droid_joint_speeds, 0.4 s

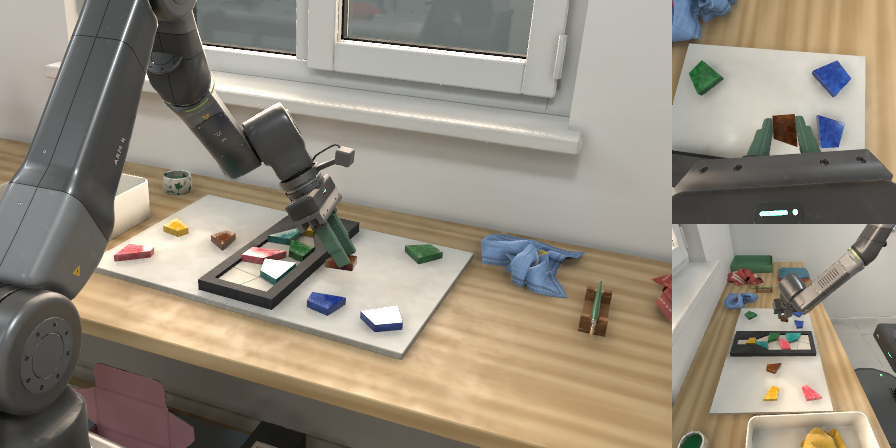R joints -9 50 84 -42 52 113, 641 -80 72, 13 -51 -85, -97 -24 0, 31. Torso joints 378. Base. Camera -330 -565 605, 81 42 -41, 47 -88 3

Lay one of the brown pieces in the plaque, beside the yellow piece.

[-0.08, 0.01, -0.07, -0.15, -0.54, -0.87, 1.00, 0.000, 0.000, 0.000, 0.000]
